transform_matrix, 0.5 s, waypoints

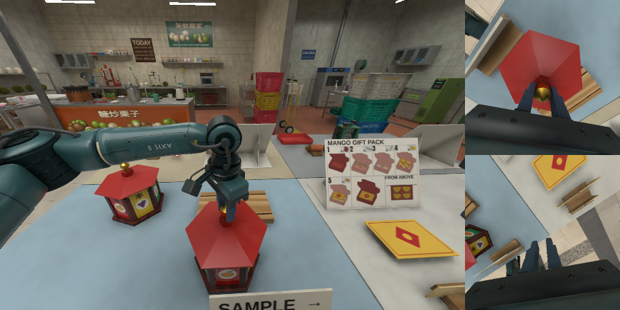R 270 -422 317, 0 0 -100, -39 -92 0, 16. L 395 -3 213, 1 -1 -100, 85 53 0, 29. Base. Camera 119 -5 527, 87 -4 -48, -5 -100 0
right matrix: 0.922 -0.388 -0.004 0.270 -0.388 -0.922 0.003 -0.422 -0.005 -0.002 -1.000 0.317; gripper: 0.016
left matrix: -0.528 0.849 0.008 0.395 0.849 0.528 -0.006 -0.003 -0.009 0.004 -1.000 0.213; gripper: 0.029
base: 0.000 0.000 0.000

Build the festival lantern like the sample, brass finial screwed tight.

right matrix: 0.921 -0.390 -0.003 0.271 -0.390 -0.921 0.007 -0.423 -0.005 -0.005 -1.000 0.317
left matrix: -0.620 0.784 0.007 0.396 0.784 0.620 -0.002 -0.003 -0.006 0.004 -1.000 0.210; gripper: 0.039
